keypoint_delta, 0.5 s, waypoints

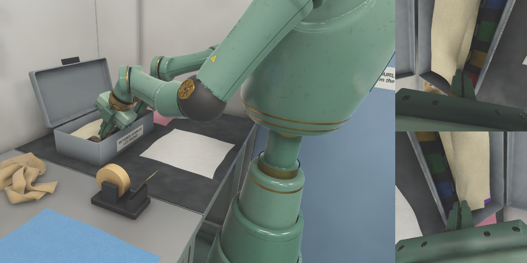R -188 374 914, -46 87 18, -81 -50 32, 5. L -254 376 749, -46 87 19, 80 50 -33, 2. Base. Camera 455, 4 42 91, 100 -9 0

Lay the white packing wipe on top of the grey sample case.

R501500500507505498492496503 L500500500509506496490494504 B500500500
